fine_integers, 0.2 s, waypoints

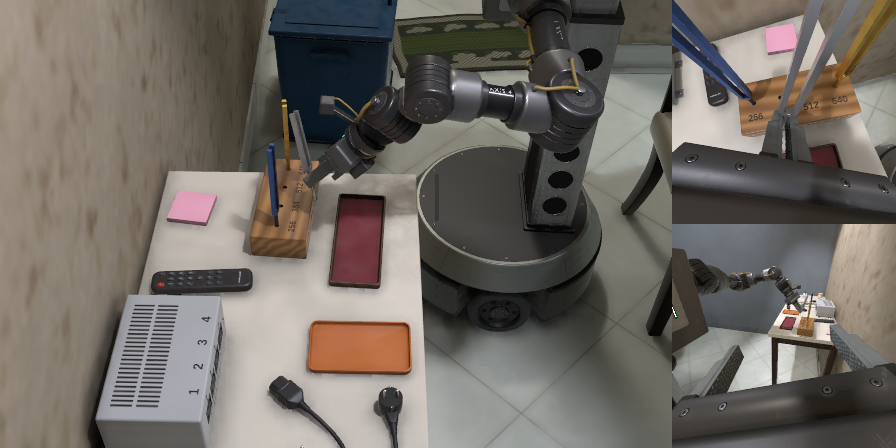R 482 -64 314, -23 97 -7, 93 24 27, 110. L 439 654 123, 66 -6 -75, -36 -90 -24, 6. Camera 292 1789 1164, 7 -70 -71, -100 -8 -1
48162,-6359,31367,-9114,-15424,-12090,11000,43868,65425,12306,-27720,6580,-10600,604

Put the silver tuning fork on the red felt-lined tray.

48145,-6389,31382,-9112,-15426,-12091,11000,42572,66564,11864,-27440,8422,-8734,0
